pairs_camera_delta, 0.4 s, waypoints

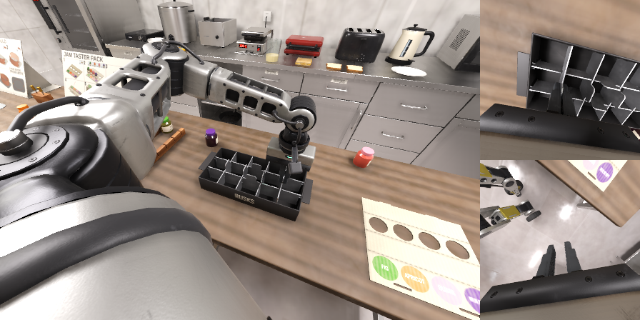R 394 288 96, 0 72 69, 91 -29 30, 19. L 127 53 523, 1 71 70, -93 -26 27, 1. Base. Head 48 44. Camera 1335, 0 -72 -69

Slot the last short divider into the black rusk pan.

R: position x=+0 y=+0 z=+0 | L: position x=+0 y=+16 z=+16 rotation rx=-0.5 ry=-0.1 rz=+0.1 grip=-1 | base forward=+0 left=+0 turn_left=+0.0
